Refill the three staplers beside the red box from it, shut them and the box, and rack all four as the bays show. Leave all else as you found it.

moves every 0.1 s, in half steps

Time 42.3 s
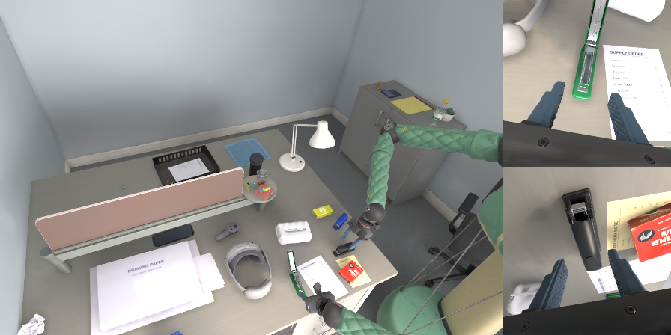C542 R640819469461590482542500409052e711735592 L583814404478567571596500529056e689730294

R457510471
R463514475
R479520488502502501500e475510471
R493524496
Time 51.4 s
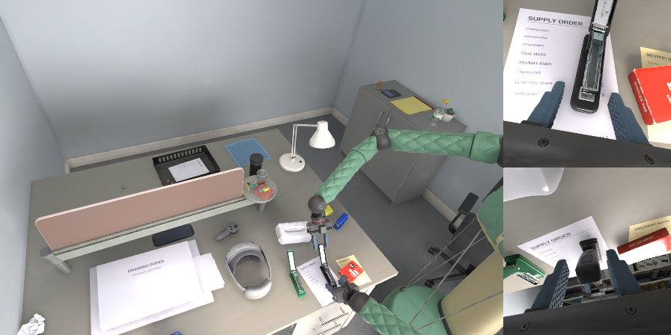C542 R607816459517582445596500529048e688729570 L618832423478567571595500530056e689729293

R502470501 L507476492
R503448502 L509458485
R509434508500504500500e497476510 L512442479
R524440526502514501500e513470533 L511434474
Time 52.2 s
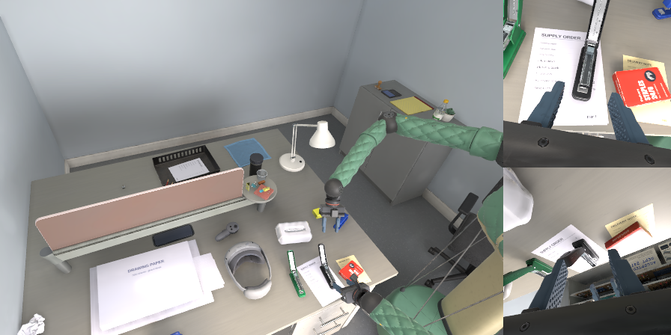C542 R618803474502584446600500504052e701717591 L621815415478567571595500530056e694718283

R571528592507544500500e574486571
R571530592508544498500e575492565
R571532592508546498500e576490560
R570530589507544497500e574494552
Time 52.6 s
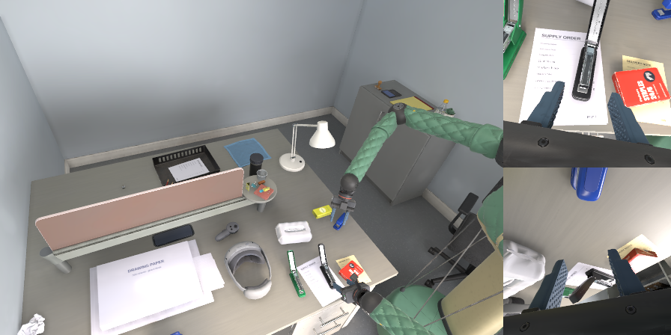C542 R635811496484588455594500466052e719713607 L621814415478567571595500530056e695718282

R571530592507544497500e578496549
R569528586507542497500e573496542
R565528582507540497500
R546518559505528496500
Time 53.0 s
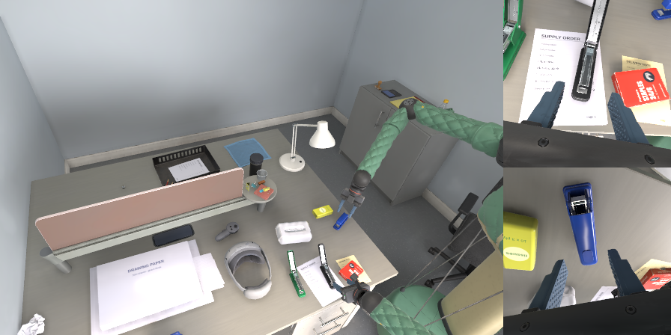C542 R647816513474590464581500442052e737711618 L621814415478567571595500530056e695718282

R532512536502518497500
R514504516501510498500
R505500503
hold
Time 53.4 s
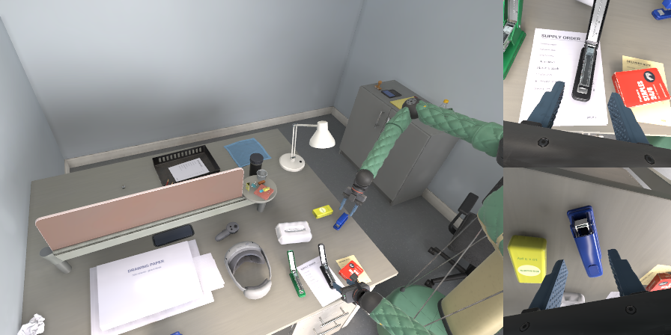C542 R651818518473590467576500435052e742711620 L621814416478567571595500530056e695718283

hold
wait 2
R502496497
hold
hold
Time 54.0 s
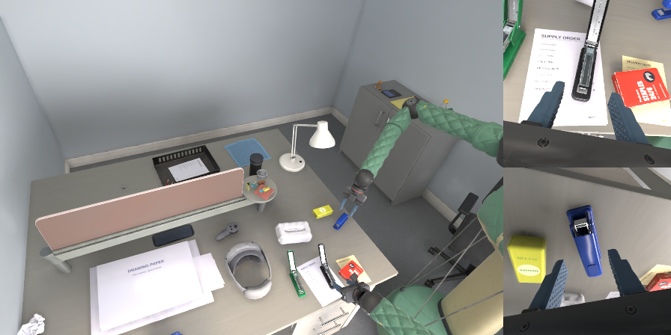C542 R651818518473591467576500435052e742711620 L621814416478567571595500530056e695718283

R502496497
hold
hold
R496498491
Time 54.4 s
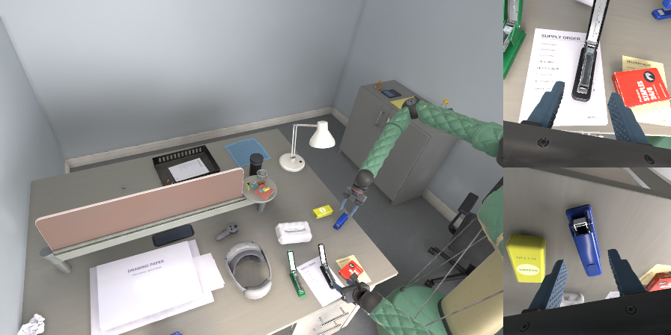C542 R651818518473591467576500435052e742711620 L621814416478567571595500530056e695718283

R486500480
R475502464
R467504454
R467508454
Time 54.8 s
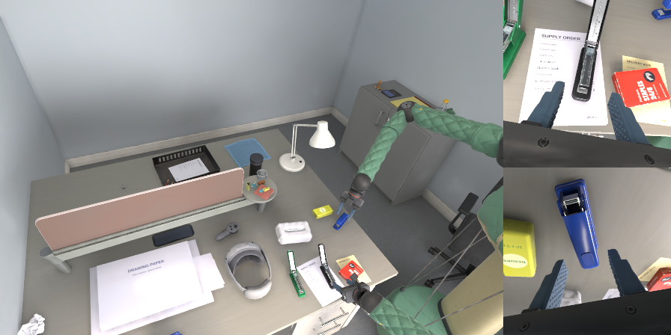C542 R645820510473591467576500435052e735714616 L621814415478567571595500530056e695718283

R474514461
R486520477e462516474
R496522491
R500518496
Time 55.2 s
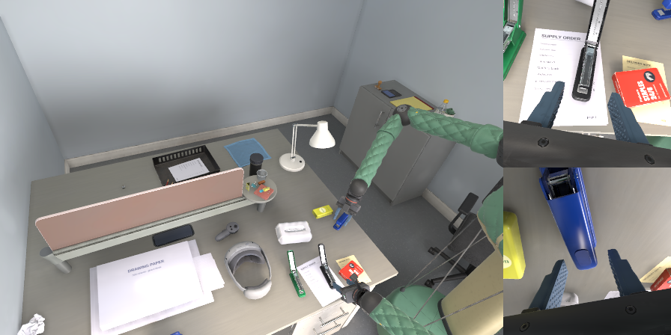C542 R642824506473591467576500435052e729718612 L621814415478567571595500530056e694718283

R503512499
R503504499
hold
R501498498
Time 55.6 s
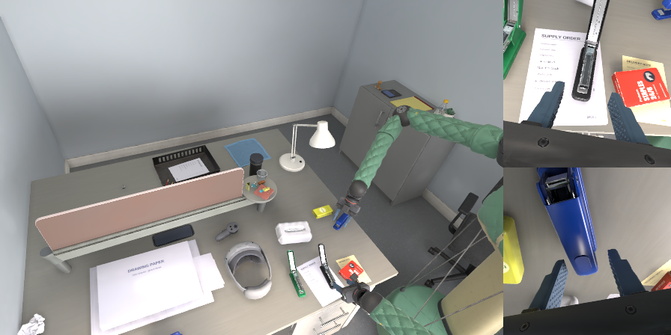C542 R642826506473591468576500435052e729719611 L621814415478567571595500530056e695718283

R501498498500498500466
hold
R503496499
hold
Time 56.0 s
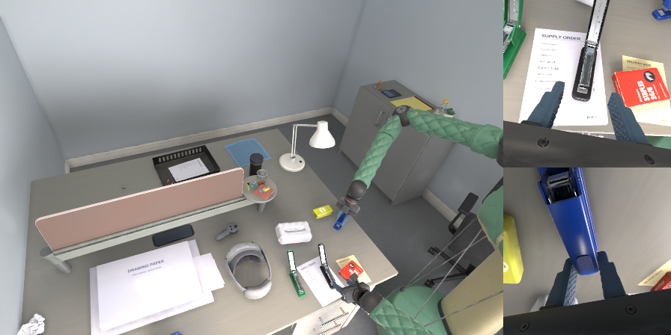C542 R642826506473591467577500436027e728719611 L621814415478567571595500530056e695718283

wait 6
L504498498
hold
hold
hold
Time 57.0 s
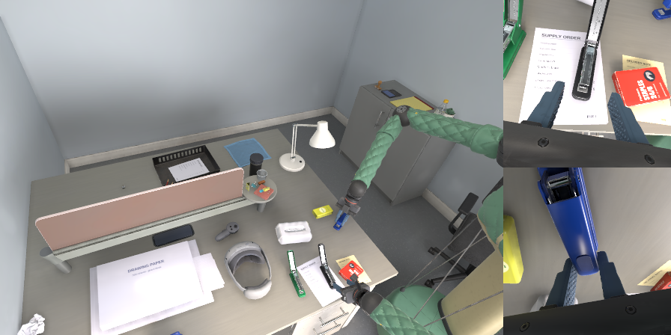C542 R642826506473590467577500436027e729719611 L621815415478567571595500530056e695718282

R501488498
R500478496
R494462482502494501500
R485446463502488501500
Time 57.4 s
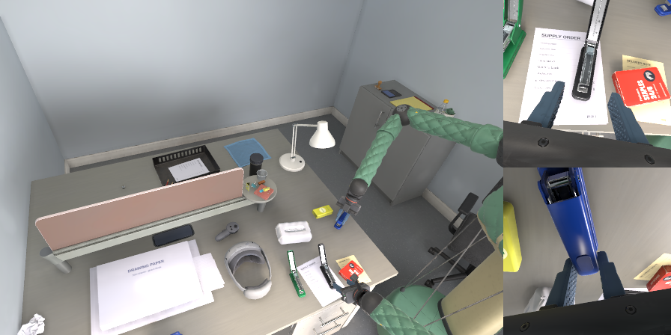C542 R640820503474591467579500438027e728717611 L621815415478567571595500530056e695718282

R472436438500482500500
R464438420500476500500e426488455
R458436411500472500500e416482446
R457434409500470500500
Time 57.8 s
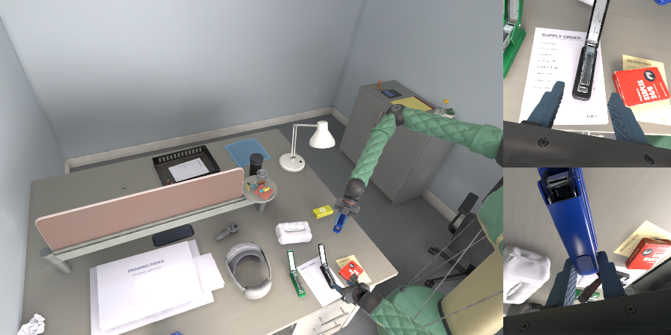C542 R633809488479591463587500451027e715713604 L621815415478567571595500530056e695718282

R461436411500472500500
R461438411500472500500
R460444408500470500500e417490424
R458456407500470500500e419494418 L502496501
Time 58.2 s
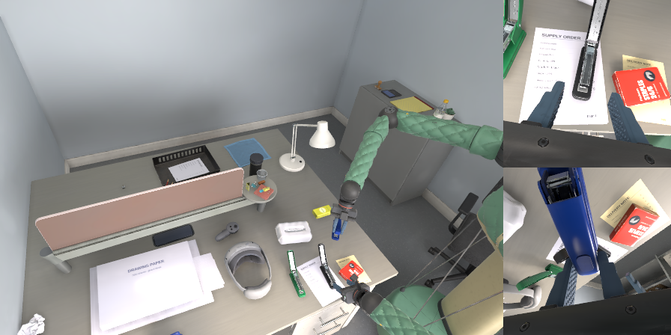C542 R623795466490591459597500475027e700710591 L621815415478567571595500530056e695718282

R454470399499468502500e417506405
R453486401501468503500e423516399
R453494401501468503500e427522393
R454498399500466500500e430524385
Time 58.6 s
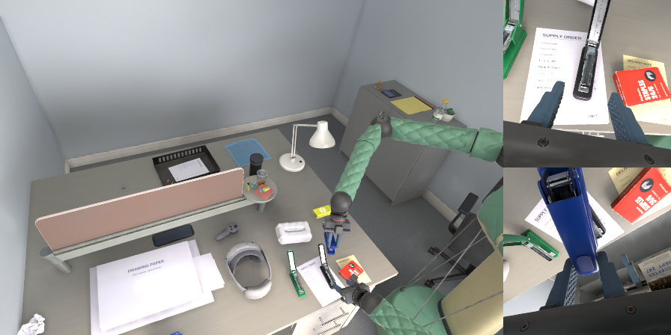C542 R612793444500591458600500500027e683711572 L621815415478567571595500530056e695718282

R458512404500468500500e438530383
R457524409499470502500e448536382
R461546418499474502500e458548381
R465562430500478500500e468556383 L502496504497500501503
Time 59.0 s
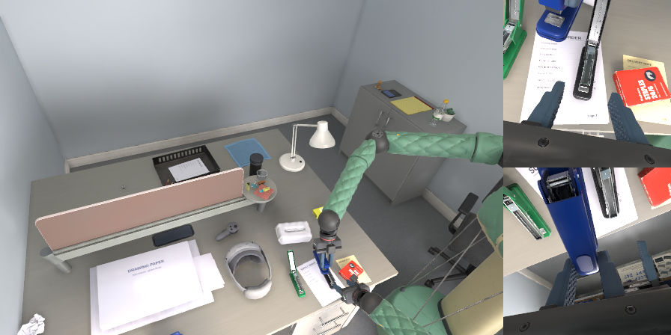C542 R603799426508590458598500520027e672717548 L621815415478567571595500530056e695718282

R476574450502484501500e481560400 L495498501
R486578466501488503500e492556418 L482498499500500500500
R496574488e499550443 L460506492
R500564500e504546458 L442510488
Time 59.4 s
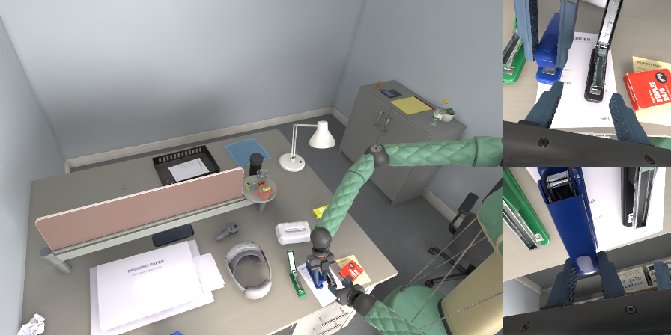C542 R599818418512591459596500529027e670727534 L614816413478567571596500530059e694719284

R501550505e504536467 L437520488500502500500
R502538504500500500500 L440526487
R503522502 L459524491
R503510502 L474514493
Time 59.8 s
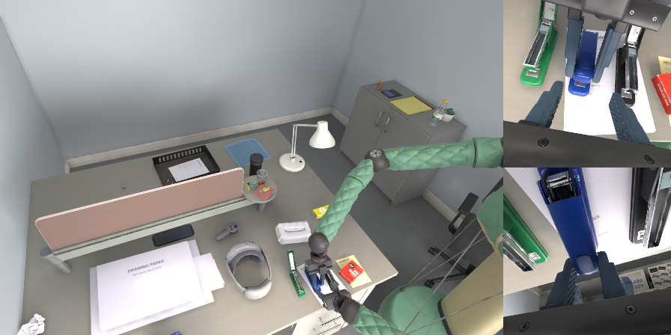C542 R599825418512590459596500529027e671732531 L603821411479567571596500529059e693728288

L489502498
R503498502
hold
L502498501
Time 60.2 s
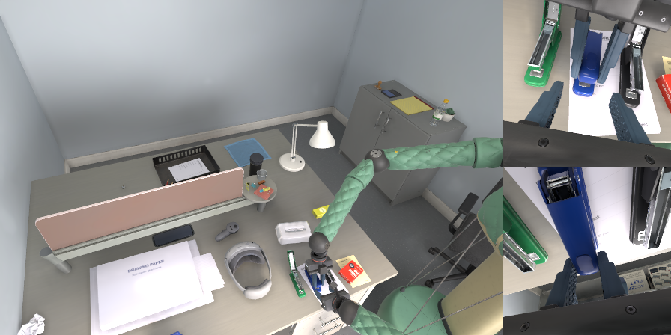C542 R599826418512590459596500529027e671733531 L602822410479567571596500529059e693729289

hold
L501502505
L500508512
L496518521
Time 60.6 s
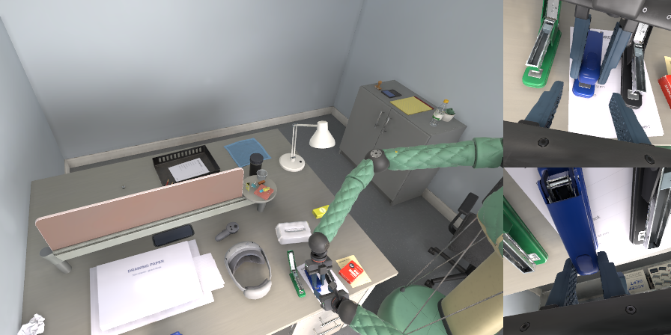C542 R599826418512591459596500529027e671733531 L601823411479567571596500529059e693730290

L493528526
L492532528
L493530526
L496520521
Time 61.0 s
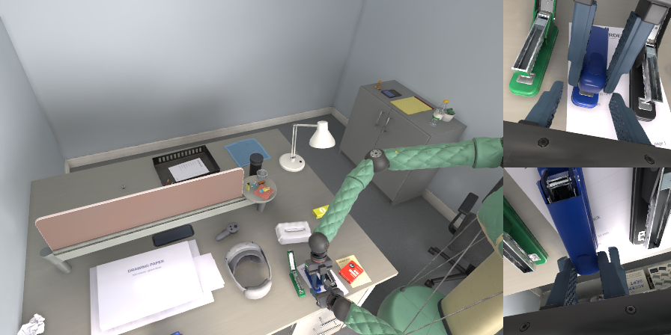C542 R599826418512591459596500529027e671733531 L599831416479567571596500529059e690735296

L498510515
L500502507499498502500
hold
L502496501
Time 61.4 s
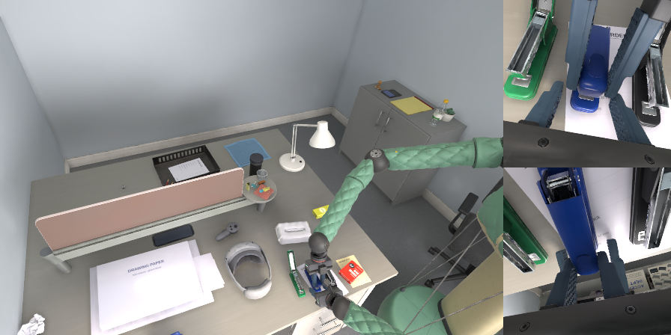C542 R599826418512591459596500529027e671732531 L599832418478567571596500529059e689737298

L502496501500500500460
L502496501500500500460
L502496501500500500460
L501496503500500500460
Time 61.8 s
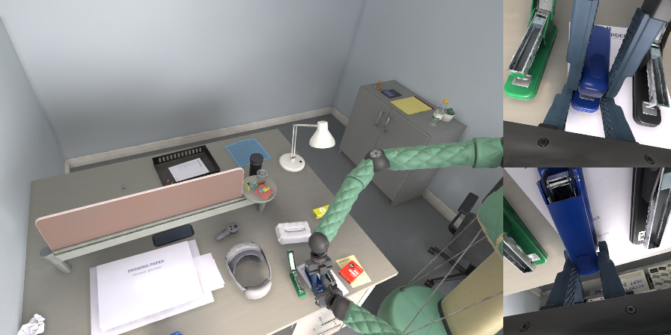C542 R599826418512590459596500529027e671733531 L599833418478567571596500529035e689737298

L502496504498500499490
L503496502498500499490
L502496501500500500490
R502494501496500500500
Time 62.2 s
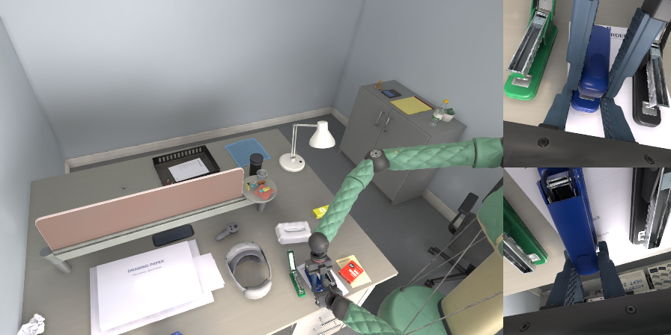C542 R599826418512591459596500529027e671733531 L599833418478567571596500529035e689737298

R501490503491500499507
R500476507483500497500 L502496504
R498460515478500494500
R492442533481500493500
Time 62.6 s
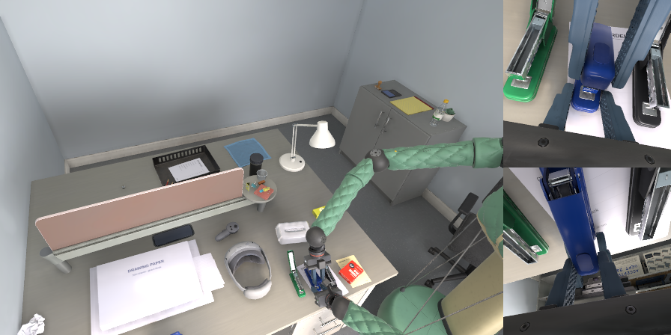C542 R598820419516584448596500529028e674736535 L599833419478567571596500529035e689737298

R486432550488500497500e505488531
R481438570e503478534 L504496498499500502500
R475450588e504480535
R472474596e508492529
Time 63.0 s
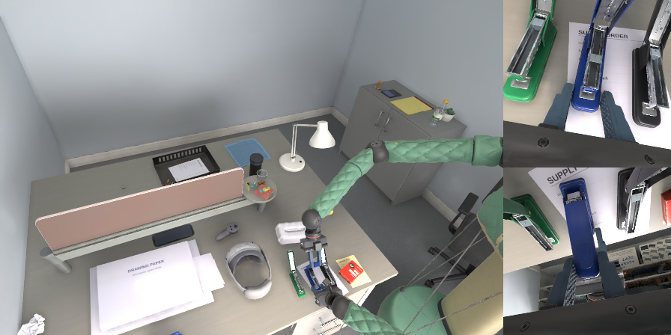C542 R595809432517581444596500529028e676731546 L599832419478567571596500529035e689737298

R471498597e509500520
R473522591e508512507
R477536580e507520497
R484536558e503522488
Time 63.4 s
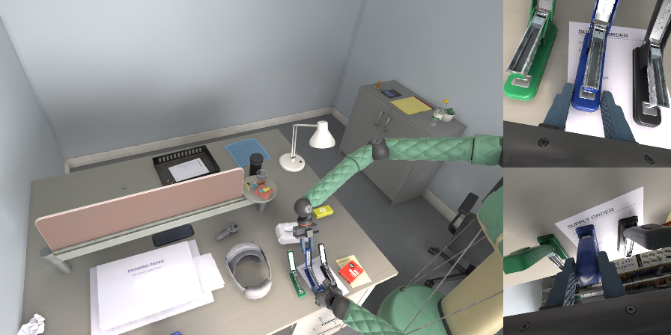C542 R588813452517581444596500529028e679732553 L599833418478567571596500529035e689736298

R491526534e500518481
R498512515e496512479
hold
hold
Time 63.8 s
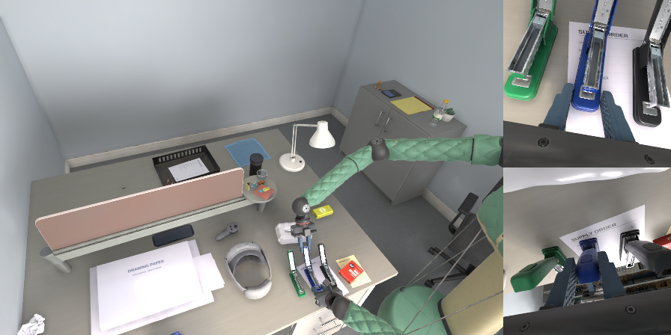C542 R588816455517582445596500529027e680733553 L599833418478567571596500530035e689736298

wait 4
L502494504
hold
hold
hold
R502498501500500500521 L503496502500500500521
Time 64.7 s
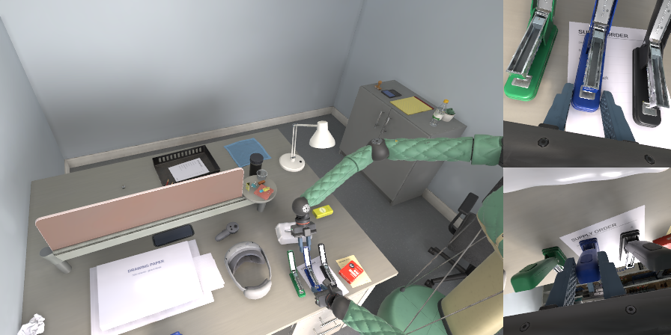C542 R588816455517582445596500529027e680733553 L599832418478567571596500530035e689736298

hold
hold
hold
L502496501
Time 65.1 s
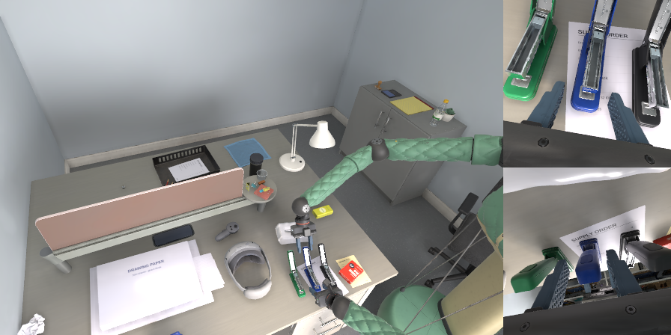C542 R587816455517582445596500529048e680733553 L599832418478567571596500530056e689736298

hold
R503490502 L503490499
R503482502 L505480496
R502470501 L508462486
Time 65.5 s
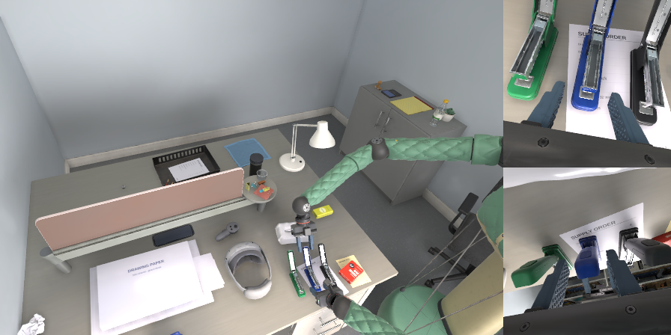C542 R588814455517582445596500529048e680732553 L599830417478567571596500530056e689735297

R502458501 L513442475e505474477
R502454501 L514430469499504502500e505466473
R502464504 L516432474497512501500
R502478504 L522448487491530499540
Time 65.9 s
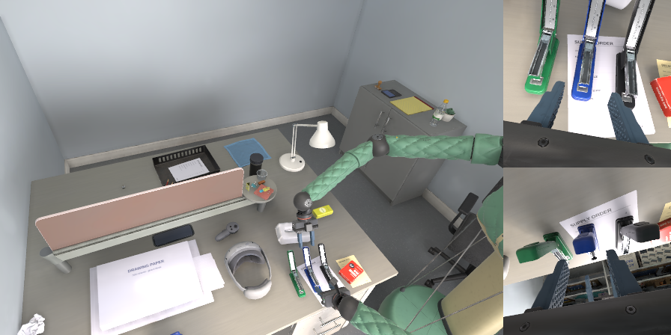C542 R588806455517582445596500529048e680729556 L602817411482568571597501523056e692726289

L528472500484550500540
L530490509480564502540
L530498511478572501521e447498564
L532500510476576504500e440492571
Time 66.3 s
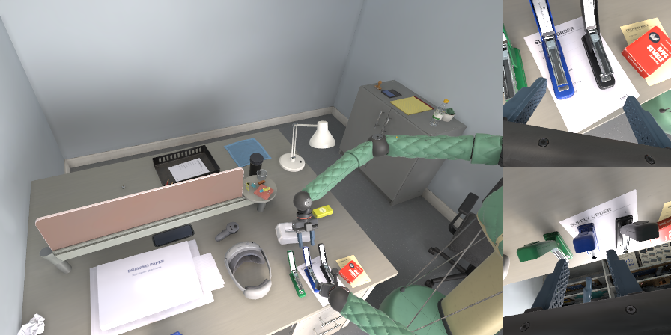C542 R587806455517582445596500529048e680729556 L608815412514578561597502474098e686725295

L530498509477578507500e440488576
L528500508479576511500e443488575
L525498508480578514500e444482576
L522500506482576517500
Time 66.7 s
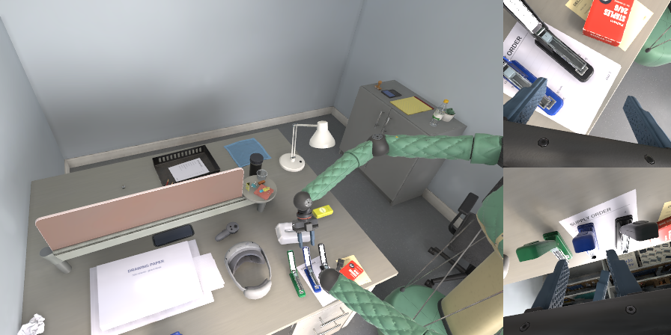C542 R588806455517582445596500529048e680729556 L613815414534588533566502425098e676720307

L520500505484576518500
L520502505488576521500e462484559
L517498510491576523500
L515498509495578523500
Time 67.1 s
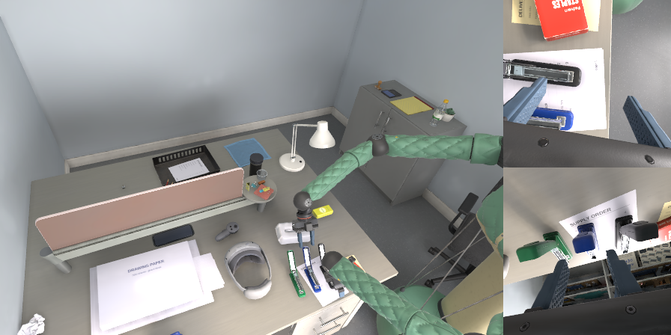C542 R588806455517582445596500529048e680729556 L617816415531595507514502401098e669715315

L515498509497578524500
L515498509500576523500e483486527
L513498513505576522500e488488521
L512498514508576521500e494494510
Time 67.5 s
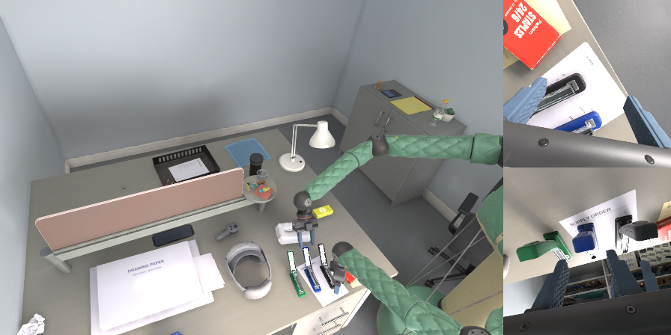C542 R588806455517582445596500529048e680728556 L619816417516599496463502407098e667710318

L516500517512576519500e499498502
L515496518515576518500e501502498
L515496518516574517500e504504493
L516498519519576514500e507506488
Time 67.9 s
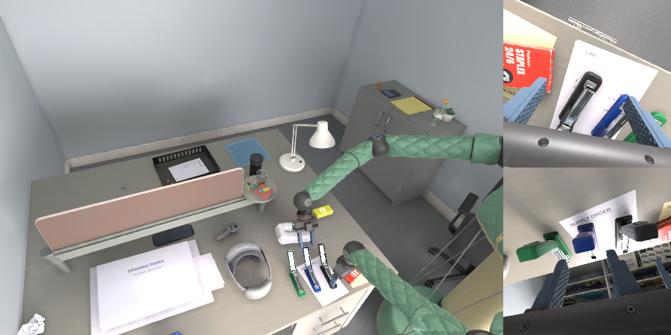C542 R588806455517582445596500529048e680729556 L623816422500600503414501448098e668708315

L518498520521576508500e509508485
L521498522523576505500e510514487
L523496521523574505500e510514487
L523496521524578503500
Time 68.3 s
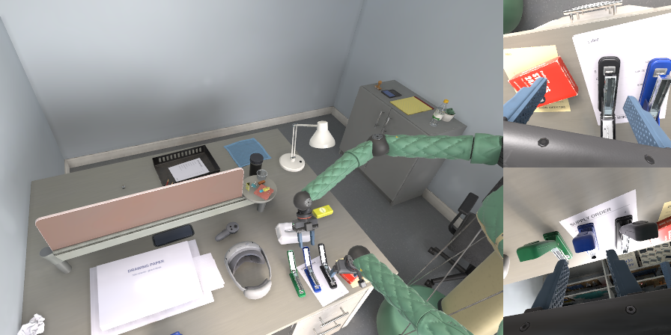C542 R588806455517582445596500529048e680729556 L627816426502598520400501504098e671709310

L524496522523578497500
L525494520521576492500
L527496517521576489500
L527500517521572489500e492532528
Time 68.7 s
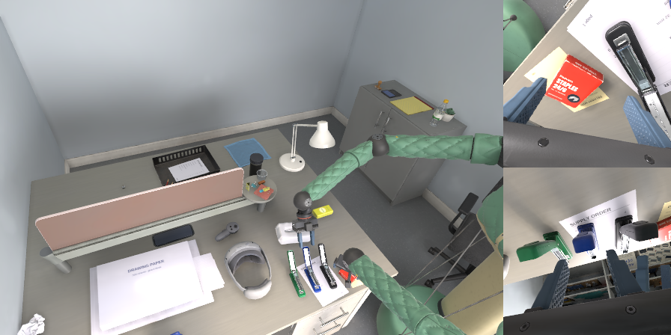C542 R588806455517582445596500529048e680729556 L632816430522593528419502558098e672714310

L524510515518562490500
L515516509511542493500
L510518503507524497500
L506512501
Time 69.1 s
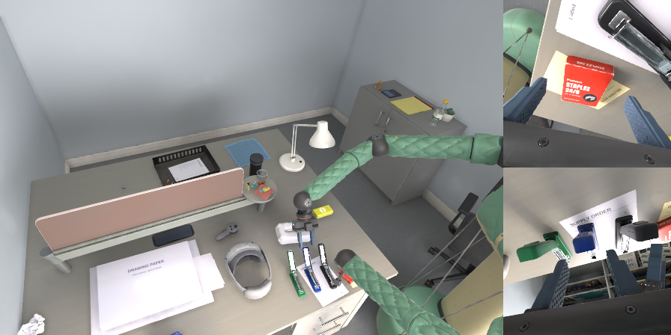C542 R587806455517582445596500529048e680729556 L634819432534590528437500577098e671719314

L504504500500502500500
hold
hold
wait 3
R502498501 L501500498
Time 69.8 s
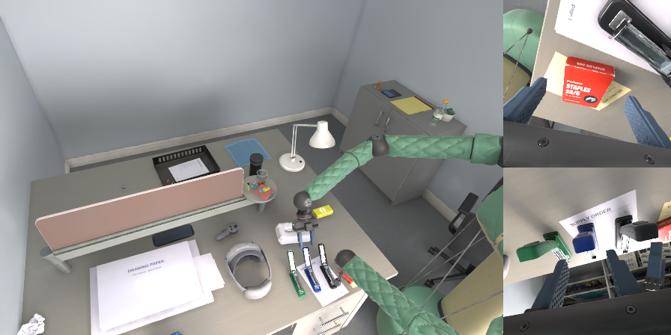C542 R588806455517582445596500529048e680729556 L635820432534590528437500578098e671719314

hold
R503496502
hold
R502496501 L502496501
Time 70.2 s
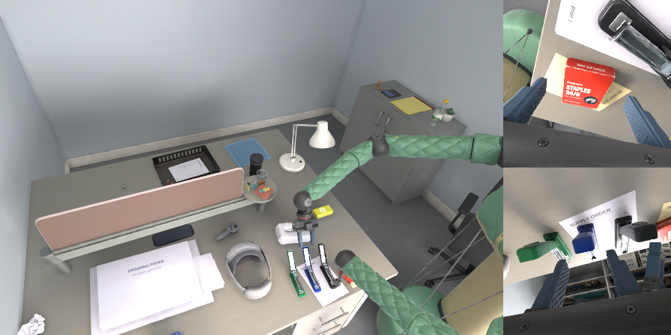C542 R588806455517582445596500529048e680729556 L635821432534590528437500578098e671720314

L503496502499500502494
L509500505
L516506512500500500500
L529514522
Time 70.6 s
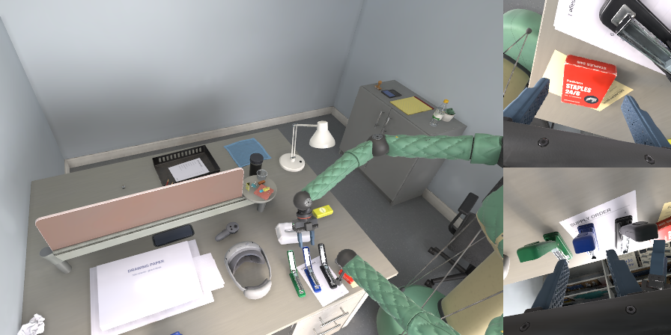C542 R587806455517582445596500529048e680729556 L637822434534590527437500578092e671720315

L540522531
L539528528e493524531
L532530524
L519528514
